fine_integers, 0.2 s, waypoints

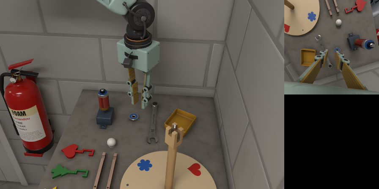R 831 397 117, 2 1 -100, -88 47 -1, 33. Base. Camera 924 -375 756, -9 78 -62, 99 11 0
83146,39680,11737,-16063,26771,-65,3278,0,0,0

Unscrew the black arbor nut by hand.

80021,39738,13736,-12119,28953,5,3277,6,-23,-1
